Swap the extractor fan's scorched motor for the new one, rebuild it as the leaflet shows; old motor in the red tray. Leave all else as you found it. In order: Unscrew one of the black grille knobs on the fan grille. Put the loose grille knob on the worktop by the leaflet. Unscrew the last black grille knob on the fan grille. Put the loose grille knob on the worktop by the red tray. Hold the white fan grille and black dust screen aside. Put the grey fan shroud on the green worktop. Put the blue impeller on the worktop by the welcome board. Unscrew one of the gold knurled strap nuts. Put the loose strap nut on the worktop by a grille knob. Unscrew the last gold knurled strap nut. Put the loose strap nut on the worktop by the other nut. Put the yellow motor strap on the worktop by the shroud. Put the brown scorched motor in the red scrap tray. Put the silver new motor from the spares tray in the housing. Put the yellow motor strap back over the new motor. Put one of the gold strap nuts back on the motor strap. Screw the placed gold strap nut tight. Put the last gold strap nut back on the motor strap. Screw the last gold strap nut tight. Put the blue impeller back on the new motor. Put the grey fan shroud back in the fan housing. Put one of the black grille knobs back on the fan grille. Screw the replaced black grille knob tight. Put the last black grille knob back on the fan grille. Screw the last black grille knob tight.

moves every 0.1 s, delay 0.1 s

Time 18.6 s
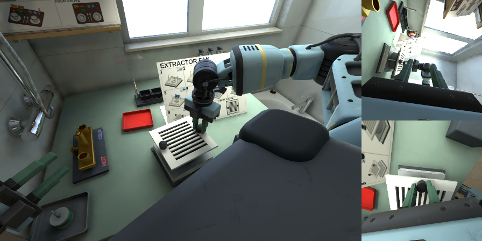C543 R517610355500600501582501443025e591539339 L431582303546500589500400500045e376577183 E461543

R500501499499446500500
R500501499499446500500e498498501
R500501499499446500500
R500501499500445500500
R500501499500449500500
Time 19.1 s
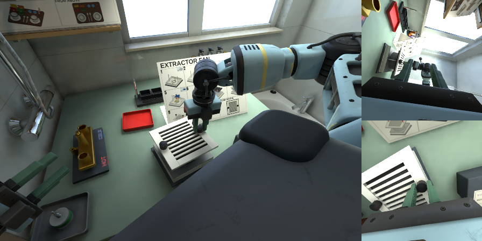C543 R518610354500600500592500539025e592538339 L432582303546500589500400500045e377578182 E461543

R500501499500468500500
R500501499500488500500
hold
hold
R500501499500501500514
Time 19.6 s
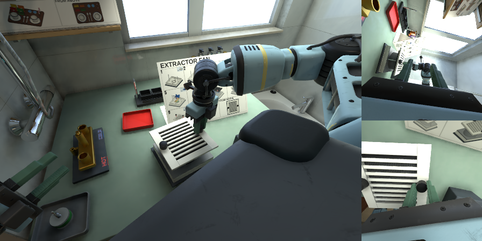C543 R518610354500600500570500571025e592539339 L432582303546500589500400500045e377578182 E461543

hold
hold
hold
R500500500500504500500
R500500500500522500500e499497500
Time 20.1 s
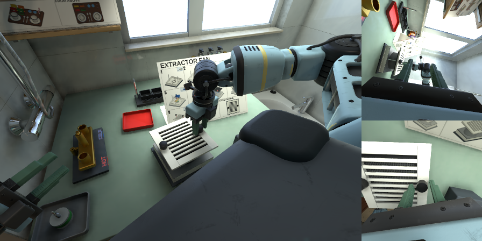C543 R518610354500600500571500571039e592539339 L432582303546500589500400500045e377578182 E461543

R500500500500542500500
R500500501500552500500
R500501500499554500500
R500500500500555500500e499498500
R500500500500554500500
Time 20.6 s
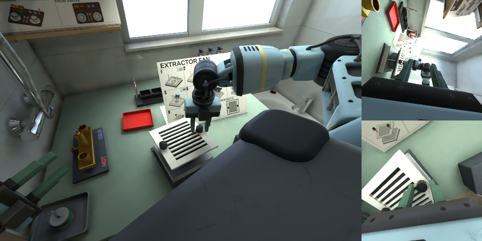C543 R518610354500600500600500497039e592539339 L431582303546500589500400500045e377578182 E461543

R500500500500554500500
R501501500500554500500
R500499501500554500500e499498500
R500500500500554500500 Le501504499
R499500500500554500500
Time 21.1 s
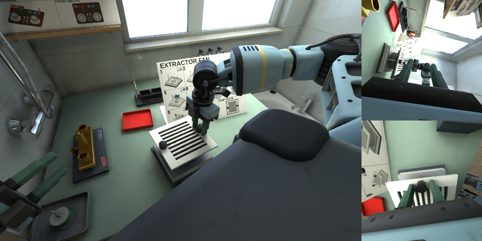C543 R517610355500600500551500414039e591539339 L431582303546500589500400500045e376577183 E461543

R500501499500554499500
R500499500500555500500e499497500
R500500500500555500500
R500500500500554500500
R500500500500553500500
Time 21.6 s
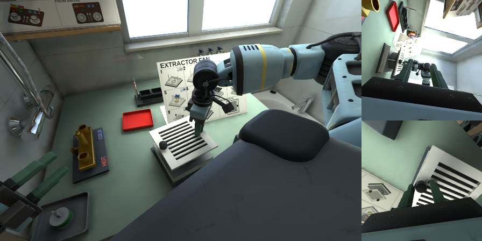C543 R518610354500600500454500411039e591538339 L432582303546500589500400500045e377578182 E461543

R500500500500553500500e500498500
R500500500500554499500
R500500500500554499500
R500500500500554500500
R500500500500555500500e499499500
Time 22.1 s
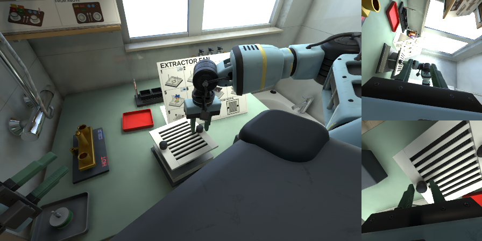C543 R518610354500600500400500491039e591538339 L432582303546500589500400500045e377578182 E461543

R500500500500555500500
R500500500500554500500
R500501500500554500500
R500500500500554499500e500498500
R500500500500550499500
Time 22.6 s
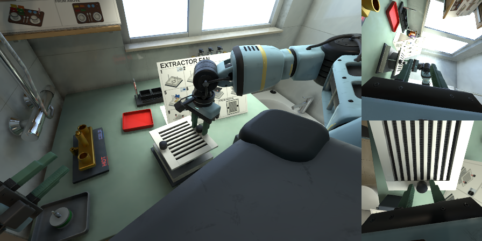C543 R518610354500600500440500580039e592539339 L431582303546500589500400500045e377578182 E461543

R500500500500531500500
R501502500500512500500
hold
R500499500500500500460
hold
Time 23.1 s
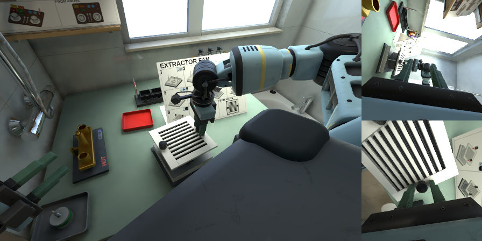C543 R517611355500600500474500597039e591539339 L431582303546500589500400500045e376577183 E461543

hold
hold
R500500499500496500500
R500500499500477500500
R500500499500458500500e500498500
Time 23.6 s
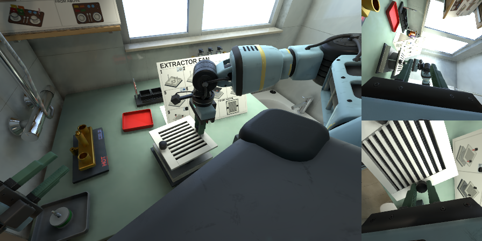C543 R517610355500600500468500595026e591539339 L431582303546500589500400500045e376577183 E461543

R500500499500448500500
R500500499500445500500
R500500499500446500500
R500500499500446500500e499498500
R500500499500446500500 Le501503499
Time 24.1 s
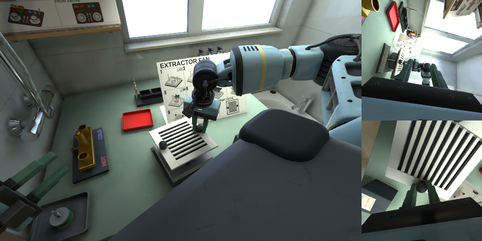C543 R517610355500600500404500528026e591539339 L431582303546500589500400500045e376577182 E461543

R500500499500446500500
R500500499500445500500
R500500499499446500500e500499500
R500500499499446500500
R500500499500446500500
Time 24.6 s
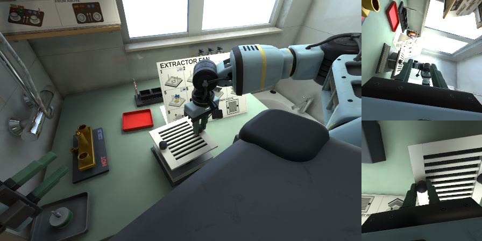C543 R517610355500600500425500434026e591539339 L431582303546500589500400500045e376578182 E461543

R500500499500446500500e500499500
R500500499499446500500
R500500499499446500500
R500500499499445500500
R500500499499446500500e500498500
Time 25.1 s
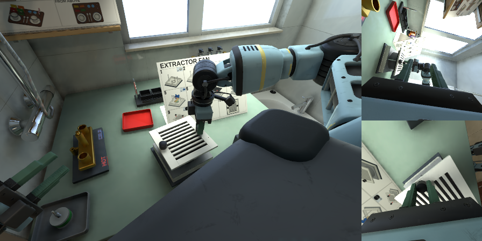C543 R517610355500600500517500401026e591539339 L431582303546500589500400500045e376577182 E461543

R500500499499446500500
R500501499499446500500
R500501499499446500500
R500501499499446500500e500498500
R500501499499446500500
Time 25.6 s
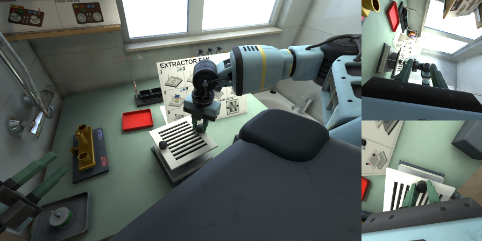C543 R517610355500600501592500461026e591539339 L431582303546500589500400500045e376577182 E461543

R500501499499446500500
R500501499499446500500
R500501499500445500500e500499500
R500501499500449500500
R500501499500468500500
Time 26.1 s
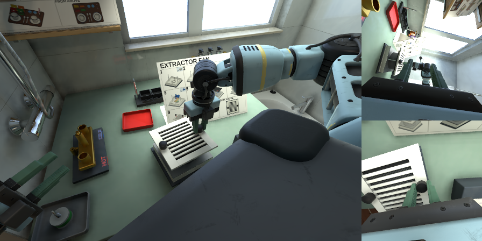C543 R517610355500600500582500557026e591539339 L431582303546500589500400500045e376577182 E461543

hold
hold
R500501499500500500500
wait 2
R500501499500501500514
hold
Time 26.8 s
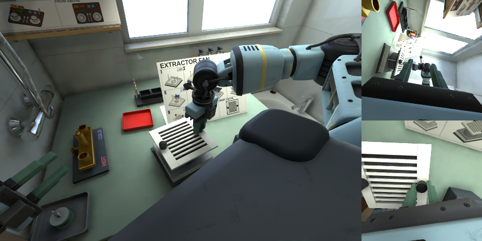C543 R517610355500600500570500571026e591539339 L431582303546500589500400500045e376577182 E461543

hold
R500500500500500500500
R500500501500504500500
R500500501500523500500
R500500500500542500500
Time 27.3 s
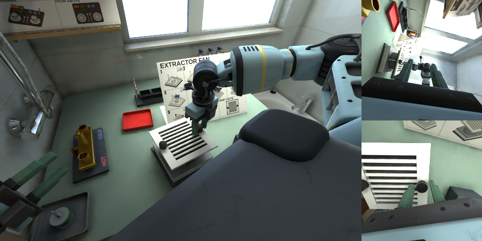C543 R517610355500600500575500567040e591539339 L431582303546500589500400500045e376577182 E461543

R500500500500552500500e499497500
R500500500500554500500
R499499500500554500500
R500501500499554500500
R500500500500554500500e500499500
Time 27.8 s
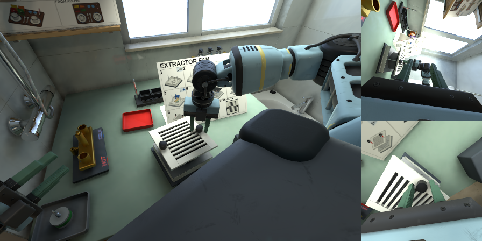C543 R517610355500600500597500477040e591539340 L431582303546500589500400500045e376577183 E461543

R501500500500554500500
R500500500500555500500
R500500500500555500500e500498500
R500500500500553500500
R500500500500554500500
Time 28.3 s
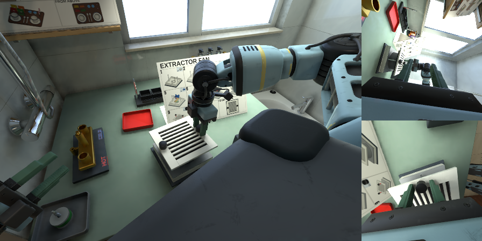C543 R517610355500600500532500405040e591538339 L431582303546500589500400500045e376577183 E461543

R500500500500555500500
R500500500500554499500e499498501
R500500500500554499500 Le501503499
R500500500500554500500
R500499500500554500500
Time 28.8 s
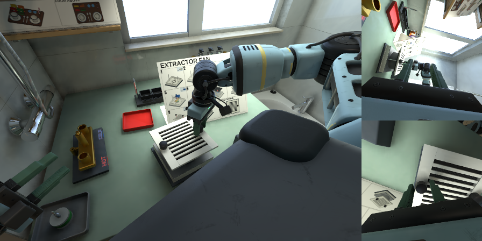C543 R518610354500600500438500422040e591538339 L432582303546500589500400500045e377579182 E461543

R500501500500555500500
R500500501500554500500
R500500500500554500500e499498500
R500500500500554499500
R500500500500554499500
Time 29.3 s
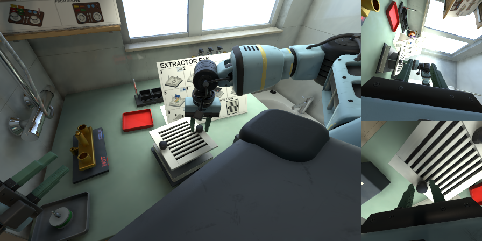C543 R517610355499600500401499511040e591539339 L431582303546500589500400500045e376578182 E461543

R500500500500555500500
R500500500500555500500e500498500
R500500500500554500500
R500500500500550500500
R500500500500532500500
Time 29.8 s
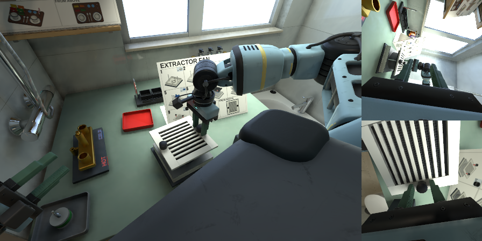C543 R518610354500600500456500590040e591538339 L431582303546500589500400500045e377578182 E461543

hold
hold
R500500500500500500460
hold
hold
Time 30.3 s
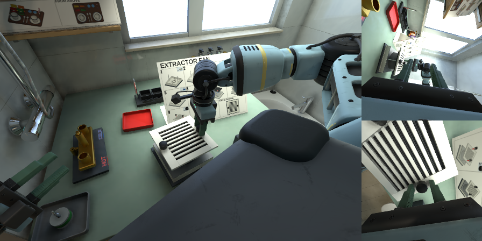C543 R518610354499600500474500597033e591538339 L431582303546500589500400500045e377578182 E461543

hold
R500500499500496500500
R500500499500477500500
R500500499500457500500e499497500
R500500499500448500500
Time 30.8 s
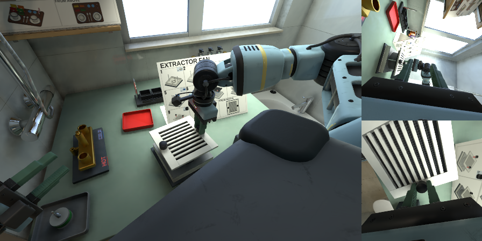C543 R517610354499600500453500588025e592539339 L431582303546500589500400500045e377578182 E461543

R500500500500446500500
R500500500500446500500
R500500500500446500500e500499500
R500500500500445500500
R500500500500445500500
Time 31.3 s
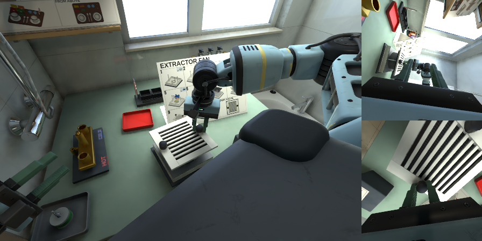C543 R517610355500600500400500508025e591538339 L431582303546500589500400500045e376578182 E461543

R500500500500446500500
R500500500500447500500e500498500
R500501500500446500500
R500501500500445500500
R500501500500445500500
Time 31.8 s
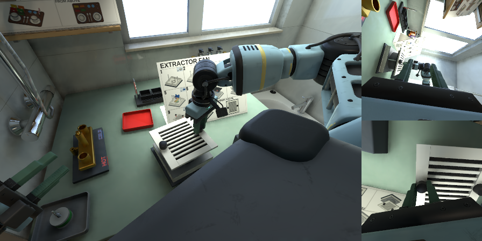C543 R518610355500600500440500420025e591538339 L431582303546500589500400500045e376578182 E461543

R499501499500446500500e500498500
R499501499499446500500
R499501499499446500500
R500501499499446500500
R500501499499446500500e500499500
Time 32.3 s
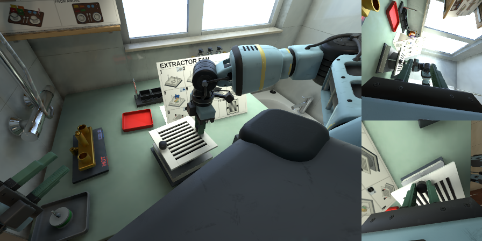C543 R517610355500600500536500407025e591539339 L431582303546500589500400500045e376577183 E461543

R499501499499446500500
R499501499499446500500
R500501499499446500500e500499500
R500501499499445500500
R500501499499446500500
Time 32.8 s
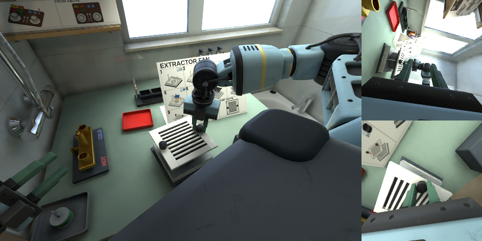C543 R517610355500600501598500480025e591539339 L431582303546500589500400500045e376578183 E461543

R500501499499446500500
R500501499499446500500e498499501
R500501499500450500500
R500501499500468500500
hold
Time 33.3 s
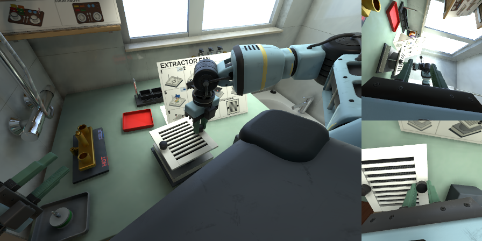C543 R518610354499600500573500568025e592538339 L432582303546500589500400500045e377578182 E461543

hold
hold
R500501499500500500514
hold
hold
hold
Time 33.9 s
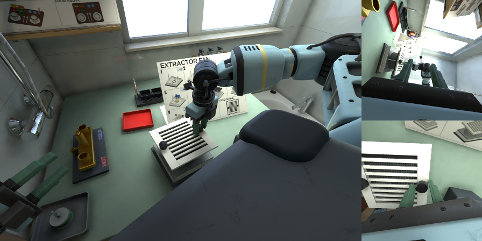C543 R518610354500600500570500571039e592539339 L432582303546500589500400500045e377578182 E461543

R500499500500505500500
R500498500500513500500
R500498500499525500500
R500499500499540500500e499497500
R500500501500549500500
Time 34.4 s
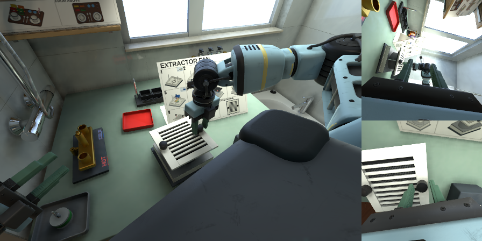C543 R518609354500600500583500556039e592539339 L432582303546500589500400500045e377578182 E461543

R500499501501552499500
R500500500500553499500
R500500500500553500500e500499500
R500500500500553500500
R500500500500552500500
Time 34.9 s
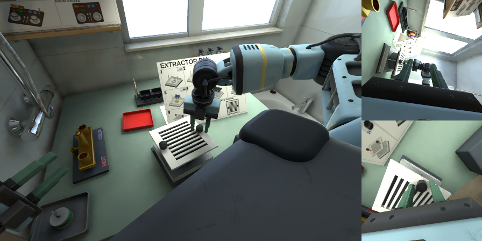C543 R518609354500600500594500465039e591538339 L431582303546500589500400500045e377578182 E461543

R500501500500552500500
R500500500500553500500e500498500
R500500500500552500500
R500500500500552500500
R500500500500552500500
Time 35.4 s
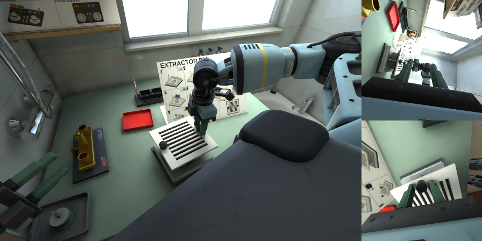C543 R518609354500600500523500403039e591538339 L432582303546500589500400500045e377579182 E461543

R500500500500553500500e499498500
R500500500500553499500
R500500500500552499500
R500500500500552500500
R500500500501552500500e501498499
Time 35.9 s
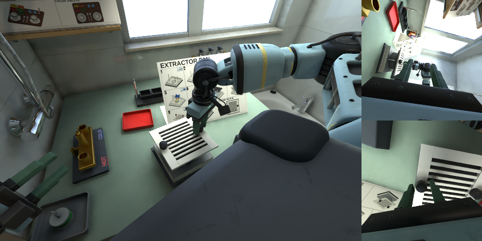C543 R518609354500600500432500426039e591538339 L432582303546500589500400500045e377578182 E461543

R500500500500553500500
R500500500500552500500
R501502499500552499500
R500500500500553499500e499498501
R499499500500553500500
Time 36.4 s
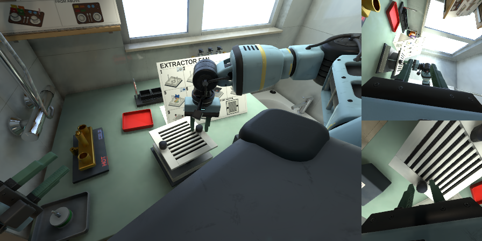C543 R517610355500600500401500514039e591539339 L431582303546500589500400500045e376577183 E461543

R500499500500552500500
R500499500500553500500e499499500
R500501500500553500500
R500500500500541500500
R500500500500520500500
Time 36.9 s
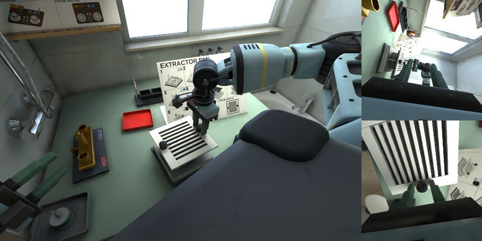C543 R517609354500600500457500590039e591538339 L432582303546500589500400500045e377578182 E461543

R500500500
hold
R500500500500500500460
hold
hold
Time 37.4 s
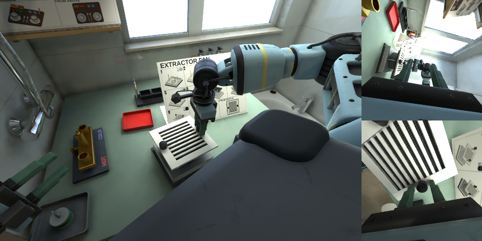C543 R518609354500600500474500597034e592538339 L431582303546500589500400500045e377578182 E461543

hold
R500500499500487500500
R500500499500466500500e499498500
R500500499500451500500
R500500500500446500500
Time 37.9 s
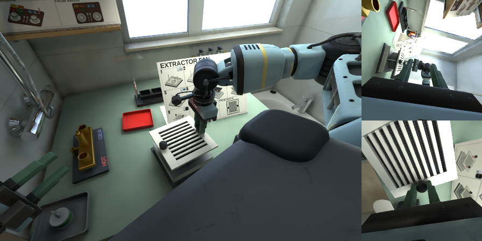C543 R517609354499600500453500588025e591538339 L432582303546500589500400500045e377578182 E461543

R500500500500446500500
R500500500500446500500e500498500
R500500500500446500500
R500500500500446500500
R500500500500446500500
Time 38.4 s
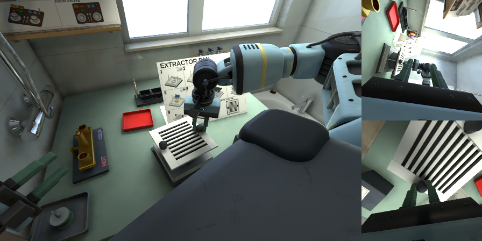C543 R517609355500600500400500508025e591538339 L431582303546500589500400500045e376578182 E461543

R500500500500445500500e500498500
R500500500500445500500
R500500500500446500500
R499500500500446500500
R499500500500446500500e500499500
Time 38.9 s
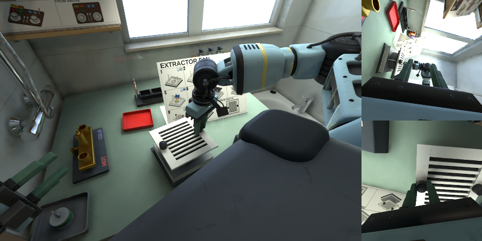C543 R518609354500600500440500420025e591538339 L431582303546500589500400500045e377578182 E461543

R499501500499447500500
R499501499499446500500
R499501499500446501500e500499500
R499501499499445501500 Le500502500
R499501499499446500500
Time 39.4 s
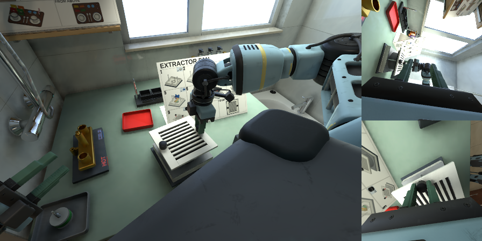C543 R518609355500600501536501407025e591538339 L431582303546500589500400500045e377578182 E461543

R499501499499446500500
R500501499499446500500
R500501499499445500500
R500501499499445500500e500498500
R500501499499446500500
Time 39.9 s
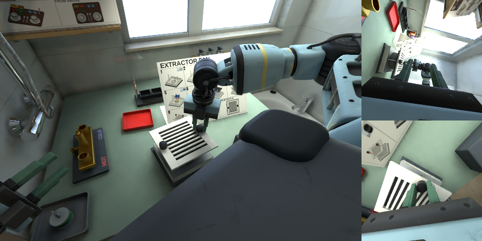C543 R518609355500600500598500481025e592539339 L431582303546500589500400500045e377578182 E461543

R500501499500446500500
R500501499500446500500
R500501499499458500500
R500501499499479500500
hold
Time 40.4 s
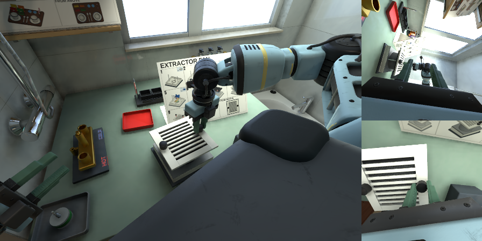C543 R518609355500600500574500568025e592539339 L432582303546500589500400500045e377578182 E461543

hold
R500501499500501500514
hold
hold
hold
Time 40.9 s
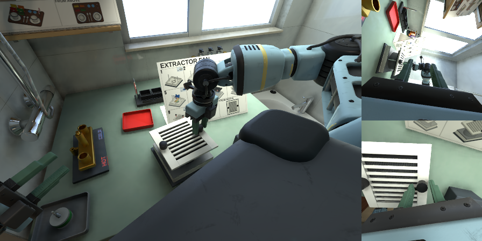C543 R518609354500600500570500571039e592539339 L432582303546500589500400500045e377578182 E461543

R500500500500504500500e499496500
R500500500500522500500e499496500
R500499500500542500500
R500500500500552500500
R500500500500555500500
